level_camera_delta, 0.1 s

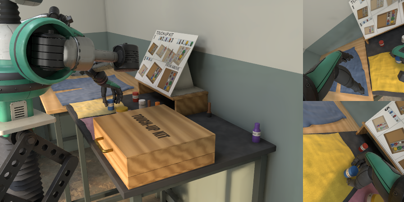R -224 470 1425, 0 100 1, 60 -1 80, 44, tips 15 17 124, 22 76 126, 4 76 126, -12 77 122, -27 79 109. L -384 226 1534, 0 100 0, -67 0 -74, 96, tips 15 12 123, 21 -106 124, 4 -106 125, -13 -107 122, -28 -104 102. Base. Camera 509, -1 31 95, 100 3 0

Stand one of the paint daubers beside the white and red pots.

R500480499500500500492t500504499i499497500m500499500r500497500l500497500 L500500500 B500500500
